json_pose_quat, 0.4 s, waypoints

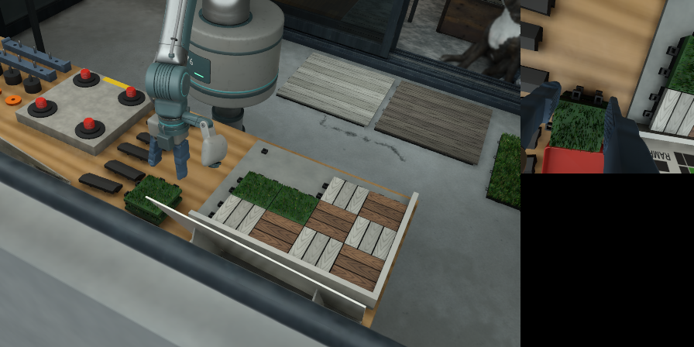R 534 402 84, -3 8 -100, -27 96 8, 66. Base. Camera 1064 1111 919, -55 -48 -68, -71 70 8
{"arm": {"position": [0.534, 0.402, 0.084], "rotation": [0.011, 0.139, -0.989, -0.041], "gripper": 0.066}, "base": [0.000, 0.000, 0.000]}

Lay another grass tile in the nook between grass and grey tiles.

{"arm": {"position": [0.537, 0.399, 0.039], "rotation": [0.011, 0.143, -0.989, -0.039]}}
